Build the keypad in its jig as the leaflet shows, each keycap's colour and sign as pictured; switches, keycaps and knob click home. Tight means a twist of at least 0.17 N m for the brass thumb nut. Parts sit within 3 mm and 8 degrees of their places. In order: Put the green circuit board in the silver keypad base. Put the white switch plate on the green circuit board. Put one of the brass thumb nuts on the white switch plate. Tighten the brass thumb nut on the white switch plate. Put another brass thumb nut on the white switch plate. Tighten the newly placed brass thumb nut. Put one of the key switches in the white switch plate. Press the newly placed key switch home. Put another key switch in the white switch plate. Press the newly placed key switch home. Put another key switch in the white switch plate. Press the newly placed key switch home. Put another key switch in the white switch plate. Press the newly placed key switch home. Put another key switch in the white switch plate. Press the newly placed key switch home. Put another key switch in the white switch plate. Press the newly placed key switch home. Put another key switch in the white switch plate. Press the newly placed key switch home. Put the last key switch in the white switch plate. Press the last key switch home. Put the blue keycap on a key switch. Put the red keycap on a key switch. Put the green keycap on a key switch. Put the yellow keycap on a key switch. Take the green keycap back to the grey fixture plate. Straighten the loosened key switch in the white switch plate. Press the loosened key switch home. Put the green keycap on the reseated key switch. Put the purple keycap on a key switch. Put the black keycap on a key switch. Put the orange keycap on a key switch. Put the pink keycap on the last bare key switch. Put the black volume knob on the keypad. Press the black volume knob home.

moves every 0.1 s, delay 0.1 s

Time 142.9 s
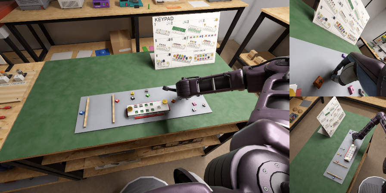C552 R547631355502600504547495588003t512527604i513549606m505537560r491534554l482533548e588554308 E476552

R479474492500491500500r500500498
R468482489500487500500
R457488486500483500500m500500497r500500498l500500498e488495513
R449493484500479500500e480495517
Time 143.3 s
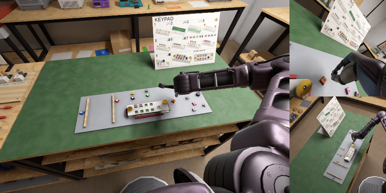C552 R538622352502600505535495594003t512528605i514549606m505537558r492534552l482533547e589552308 E476552

R444497482500477500500e473495522
R444500481500477500500m500501498r500501498l500501499e471498522
R446501482500478500500e471499521
R452503483500480500500e471502518
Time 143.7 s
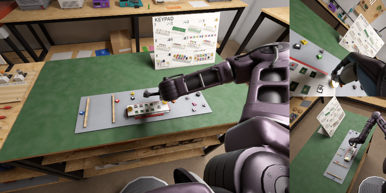C552 R517621345501600505505495600003t512528605i514549606m505537555r492534550l482534545e579550316 E476552

R461505486500483501500e474501514
R472507490500488501500e480502510
R482509493500493501500e488505507
R490508496500496500500
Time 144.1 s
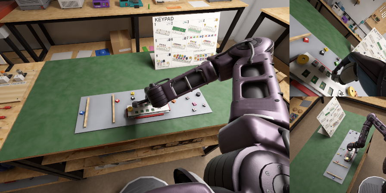C552 R503623340499600505485495599004t512528605i514549606m505538554r492535549l482534545e569550322 E476552

R496505498
hold
hold
hold
R500500500500502500500
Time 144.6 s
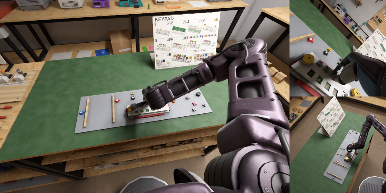C552 R501625340499600505482495598004t512528605i514549606m505538554r492535549l482534545e566552323 E476552

R500501500500504500500
R500502500
R500503499
R500503499
